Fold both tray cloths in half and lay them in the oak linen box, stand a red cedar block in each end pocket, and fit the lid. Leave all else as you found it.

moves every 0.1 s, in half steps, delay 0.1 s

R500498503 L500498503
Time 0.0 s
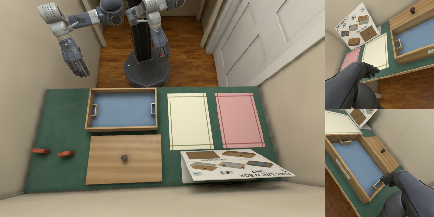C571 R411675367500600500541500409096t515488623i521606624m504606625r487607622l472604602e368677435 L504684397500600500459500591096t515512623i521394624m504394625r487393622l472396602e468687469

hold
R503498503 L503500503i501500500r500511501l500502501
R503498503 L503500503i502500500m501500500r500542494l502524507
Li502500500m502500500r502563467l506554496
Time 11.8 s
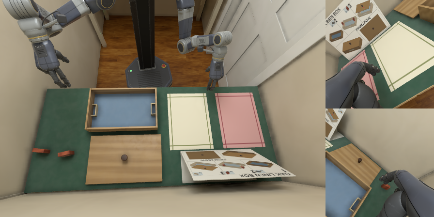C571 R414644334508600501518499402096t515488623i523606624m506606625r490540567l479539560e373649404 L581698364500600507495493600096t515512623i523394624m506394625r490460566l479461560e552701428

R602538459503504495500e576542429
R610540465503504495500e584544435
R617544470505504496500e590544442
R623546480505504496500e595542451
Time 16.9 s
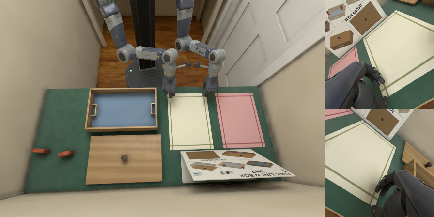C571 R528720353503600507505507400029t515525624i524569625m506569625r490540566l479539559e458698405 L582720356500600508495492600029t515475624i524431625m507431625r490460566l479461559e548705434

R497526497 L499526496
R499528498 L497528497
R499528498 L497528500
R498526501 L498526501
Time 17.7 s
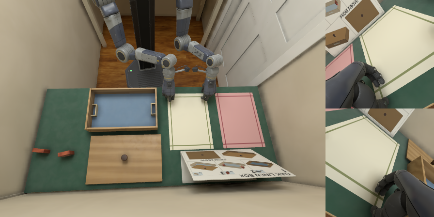C571 R528729352504600506505506400029t515524624i524568625m506568624r490540566l478539560e457699407 L581728354500600506495494600029t515476624i523432625m507431625r490460566l478461560e547707437

R497508505m501501501 L499510508m500499501
R497506521i500502501m501502502 L501508523i501497501
R496502541 L501504541504500502500i501497501
R496502559 L500504561
R495504571i500499500 L499506572i500504500
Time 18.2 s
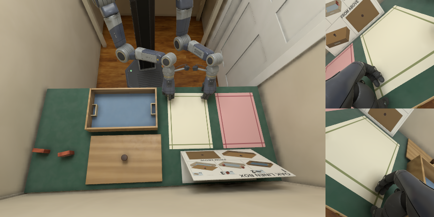C571 R528728355504600506505506400032t515524624i524570626m507571626r490540566l478539560e456701408 L582728357500600506495494600033t515476624i524426626m507430626r490460566l478461560e546708440

R497504572m499498500 L498506574503502500500i499505500
R497502566500500500500m499497500 L497504566500500500500i499506499
R497496542494500500500 L497498542497500500500i499507499
R497490521487500501500m500497499 L498492523489500499500i499506499
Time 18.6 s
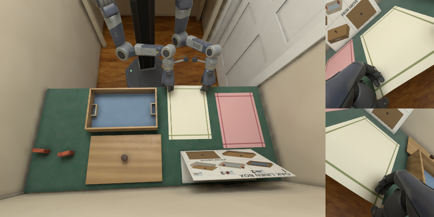C571 R528728369504600505505505400031t515524624i524570626m506571626r490540566l478539560e454704414 L581728372499600505495495600032t515476624i524427626m507430626r490460566l478461560e543711450

R499492514479500500500m500499499 L499494514480500499500i500502499
R497500518472500498500 L497500518472500498500i500499500
R497504521469500498500m500501500e477512523 L497502521466500498500
R497504524465500499500e477512523 L498502523465500499500
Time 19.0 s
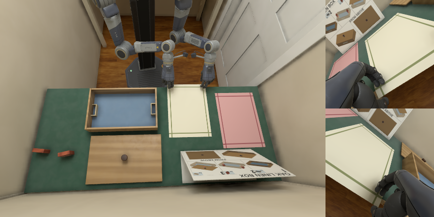C571 R527727372504599490505490401030t515524624i524570626m506568625r490540566l478539560e451707419 L581728375500600491495509599030t515476624i524433625m507430626r490460566l478461560e539713460

R497506521463500498500 L497504521465500499500i500499500
R499508520463500498500 L497508518463500498500
R498510515465500499500 L498510515462500499500
R498512513465500499500 L498512513463500500500
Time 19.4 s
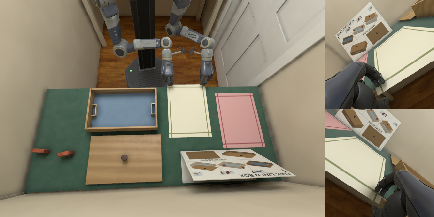C571 R527728376505593463504463407030t515524624i524570626m506569625r490540566l478539560e446709424 L581729378502593464496536593030t515476624i524431625m507430626r490460566l478461560e532712476

R499512508463500498500 L498512510465500499500
R498514507463500498500 L498512507463500498500
R500514506465500499500 L498514504463500498500
R500514506465500499500 L498514504462500499500
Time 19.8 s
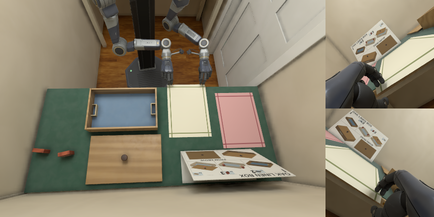C571 R527731377507579439504439421030t515524624i524570626m506569625r490540566l478539560e444711428 L581731380503580439496561579030t515476624i524431625m507430626r490460566l478461560e527709485

R498514504462500499500 L498514504462500499500
R497514500462500499500 L498512501463500498500
R499510493463500498500 L499508493463500498500
R499508487466500498500 L500504484463500498500
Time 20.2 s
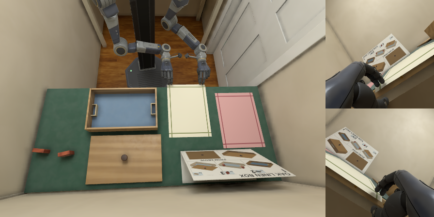C571 R527733377507558419503419442030t515524624i524570626m506569625r490540566l478539560e445710427 L581734379504560420497580560030t515476624i524431625m507430626r490460566l478461560e525709485

R500506479467500499500 L500502479463500498500
R499502474469500498500 L500500476467500499500
R499488477477500498500 L500488476477500498500
R500480482489500499500 L499478480
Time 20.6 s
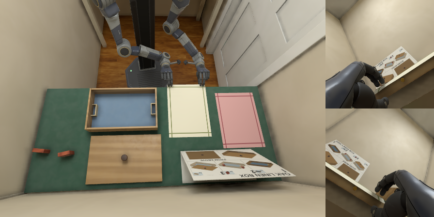C571 R527734372509536407502407464030t515524624i524570626m506569625r490540566l478539560e452708423 L581734374505536407498593536030t515476624i524431625m507430626r490460566l478461560e529711477

R499484490 L498484491496500498500
hold
hold
Rt501502500 L499498498
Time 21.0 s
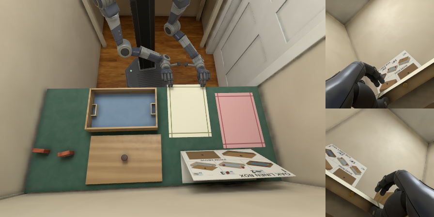C571 R528731369509531405501405469032t515523624i524570626m506569625r490540566l478539560e452708422 L581731372505531405499595531030t515476624i524431625m507430626r490460566l478461560e530712475

R497500500t501505500i500494500m500496500 L498498501t500496500i500504500m500505500
R497498505t501506500i500493500m500495500 L499498508i500505500m500506500
R499498511t500506500i500493500m500495500 L501500513t500495500m500506499
R499498511t500505500i500493499m500495500 L501500510t500496500i500505500m500506499
Rt500505500i500493499m500495500 Lt500496500i500505500m500506500
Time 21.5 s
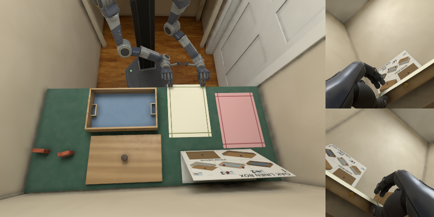C571 R528731370509531405501405469021t515528624i524563626m506565625r490540566l478539560e452708423 L581731373505531405499595531022t515472624i524435625m507436626r490460566l478461560e530712476

Rt500505500i500494500m500495500 Lt500496500i500505500
Rt500505500i500495500m500495500 Lt500496500i500505500m500505500
Rt500505500i500495500m500495500 Lt500496500i500505500m500505500
Rt500505500i500495500m500495500 Lt500496500i500505500m500505500
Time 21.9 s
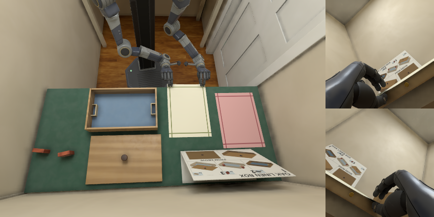C571 R528730371509531405502405469009t515533625i524556626m506559625r490540566l478539560e452708423 L582731373505531405499595531011t515467624i524441625m507442625r490460566l478461560e530712476

Rt500505500i500496500m500495500 Lt500496500i500505500m500505500
Rt500505500m500495500 Lt500496500i500505500m500504500
Rt500505500i500496499m500495500 Lt500496500i500504500
Rt500507499i500495498m500494499 Lt500495500i500506499m500506500
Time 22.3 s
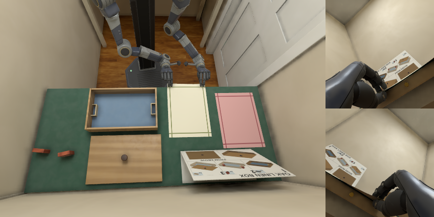C571 R528730371509531405502405469000t515538625i524551626m506553626r490540566l478539560e452708423 L582731373505531405499595531000t515463624i524447626m507448626r490460566l478461560e530712476

Rt500508499m500493499 Lt500494500
R499498498t500508497i498497499m499495497 L499496498501500502500t500492500
R499482493506500500500t500511496i497496499m499493496r500500497l501500497 L498482491506502500500t500491497i498505498m499505497r500500499
R500464484511500501500t500512496 L497464484513502499500t500487496i498506498m499507496r500500497l501500498
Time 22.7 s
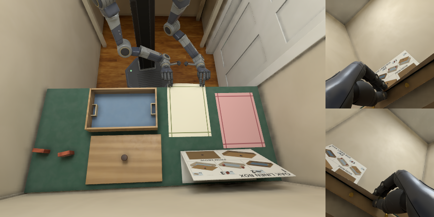C571 R528730370509531405502405469000t516538626i525550625m507552628r490540566l478539560e452708423 L582731373505531405498595531000t515463626i525450626m507450627r490460566l478461560e530712476

R499452474516502500500i499495498r500500497 L496446477516500500500i498505498
R498448473518502500500r500500497l500500498 L495440470516500500500r500500497l501500497
R497452476517500501500l500500498 L496450471516500500500r500500497
R498462483511498501500r500500497l500501498 L498460483511498501500l500500497
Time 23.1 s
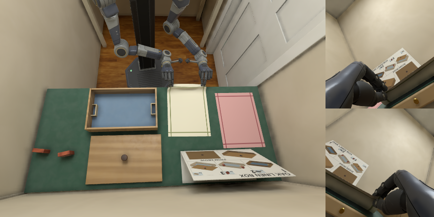C571 R528721366508542410502409458000t516539625i525550626m506551626r490540562l479539556e446709423 L581722369504542409499591542000t514465626i524453625m507453625r490460563l479461557e529711478

R498478494r500501498l500501498 L499476496506498500500r500500497
R498490501500500500500 L498492501l500499498
Rr500501499l500501499 Lr500499498
Rr500501499 Ll500499499
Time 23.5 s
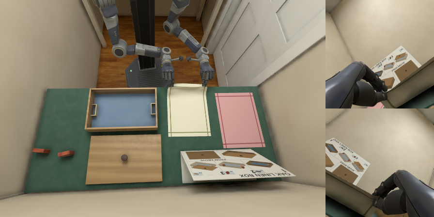C571 R528716364508547412503412453000t516539625i525550626m506551626r490540559l478540554e444709423 L581717366504547412498588547000t514465626i524452625m507453625r490460560l479461554e529711479

Rr500501499 Ll500499499
Lr499499499
L496498501
hold
hold
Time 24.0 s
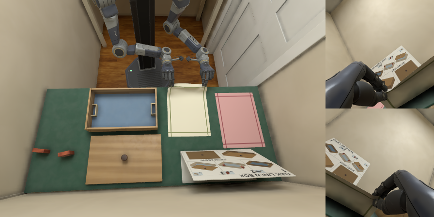C571 R528716364508547412503412453000t516539625i525550626m506551626r490542558l478541553e444709423 L581717366504547412498588547000t514465626i524452625m507453625r490458558l478459553e529711479

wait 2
R499478487503500500500 L498476489
R500454473e498494483 L499452474503500500500
R500434460504500499500 L500432460506500500500
R499420450507500499500 L502418451507500499500
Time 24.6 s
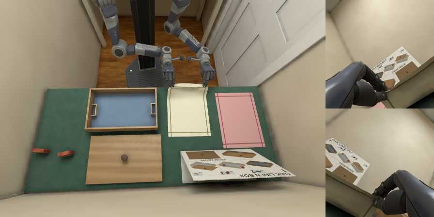C571 R528711361508548413503412452000t516539625i525550626m506551626r490542558l478541553e444709422 L581712363504548412498588548000t514465626i524452625m507453625r490458558l478459553e530711477

R500410445507500499500 L501410446507500499500
R501408446507498499500 L501408446507500502500
R499408448507498499500 L499406448507500502500
R498406449506500500500 L498406449507500499500
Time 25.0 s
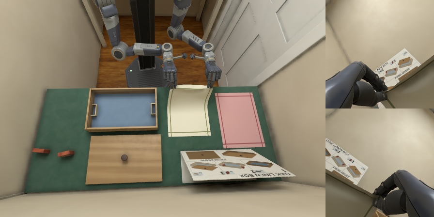C571 R529693349508553416503415447000t516539625i525550626m506551626r490542558l478541553e447706415 L582693351504553415498585553000t515465626i524452625m507453625r490458558l478459553e537713466

R498404452506500500500 L498406452506500500500
R497404457506498500500 L496404456507500502500
R494402460504498499500e526458448 L496402459507500502500
R493400461506500498500 L494402463506498500500
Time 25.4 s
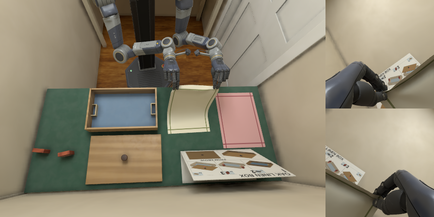C571 R529672337509557419503418443000t516539625i525550626m506551626r490542558l478541553e453700405 L582672340503557418498582557000t515465626i524452625m507453625r490458558l478459553e546710448

R490400464507500499500 L491400465506498500500
R491398468 L491398468506500500500
R489398470504498499500 L489398470506500500500
R488400468506500500500 L488398468504500499500
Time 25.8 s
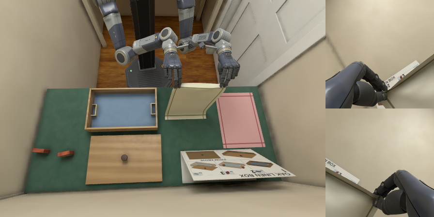C571 R528650329509561421503421439000t516539625i525550626m506551626r490542558l478541553e460688394 L581650332503561421497579561000t515465626i524452625m507453625r490458558l478459553e554700427

R484400469504500499500e523430456 L485400468504500499500
R475404469504500499500 L475404469506500500500
R448422468504500499500 L450420470504500499500
R423444469 L424444471502500499500
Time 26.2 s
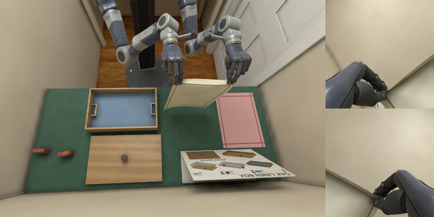C571 R524629321509564424503424436000t516539625i525550626m507551626r490542558l478541553e465673385 L577629324503565424497576565000t515465626i524452625m507453625r490458558l478459553e559684410

R404470475 L404470475
R397490479 L394490479500500500500
R395498480 L394498479e443500489
R395498480500500500500 L395498480
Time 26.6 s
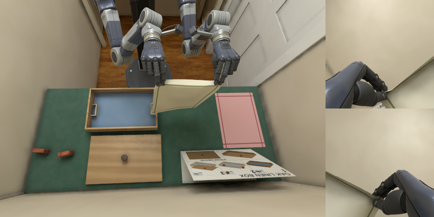C571 R505621315510565425503424435000t516539625i525550626m507551626r490542558l478541553e457673381 L558621318503566425497575566000t515465626i524452625m507453626r490458558l478459553e552678404

R395500480 L396498482
R396500482e438516499 L396498482
R396500482 L396500482
R396498482 L398498480
